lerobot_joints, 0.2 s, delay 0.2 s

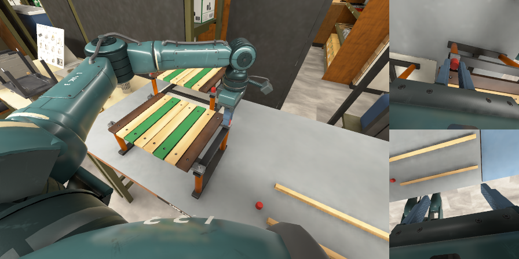R joints -10 99 27 121 -73 99 -144, 329 -378 260, 0 0 -100, 0 -100 0, 110. L joints 93 33 -92 89 93 -90 -34, 502 141 168, 0 0 -100, -100 1 0, 19. Torso joints 384. Base. Head 30 45. Camera 100 40 515, 62 35 -70, 49 -87 0
{"right_j1.pos": -10.2, "right_j2.pos": 99.1, "right_j3.pos": 27.2, "right_j4.pos": 121.2, "right_j5.pos": -73.5, "right_j6.pos": 99.4, "right_j7.pos": -144.5, "right_grip.pos": 100, "left_j1.pos": 93.3, "left_j2.pos": 32.8, "left_j3.pos": -91.7, "left_j4.pos": 89.4, "left_j5.pos": 92.9, "left_j6.pos": -90.2, "left_j7.pos": -34.0, "left_grip.pos": 17, "t1.pos": 384.0, "forward.pos": 0.0, "left.pos": 0.0, "turn_left.pos": 0.0, "pan.pos": 29.6, "tilt.pos": 44.7}

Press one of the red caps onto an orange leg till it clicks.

{"right_j1.pos": -10.7, "right_j2.pos": 99.7, "right_j3.pos": 27.2, "right_j4.pos": 120.8, "right_j5.pos": -73.2, "right_j6.pos": 98.9, "right_j7.pos": -144.6, "right_grip.pos": 100, "left_j1.pos": 91.8, "left_j2.pos": 32.6, "left_j3.pos": -92.2, "left_j4.pos": 88.9, "left_j5.pos": 91.8, "left_j6.pos": -88.9, "left_j7.pos": -34.3, "left_grip.pos": 0, "t1.pos": 383.6, "forward.pos": 0.0, "left.pos": -0.3, "turn_left.pos": 0.0, "pan.pos": 29.6, "tilt.pos": 44.7}
